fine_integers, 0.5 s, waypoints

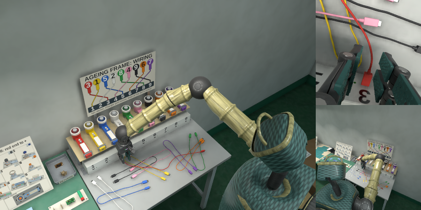R 813 82 71, 4 -1 -100, 23 97 0, 29. Camera -10 711 1464, 49 -54 -68, -73 -69 2
81270,8155,7066,3523,30847,-94,2902

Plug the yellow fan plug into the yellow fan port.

74954,5865,7455,13844,27978,-206,2902
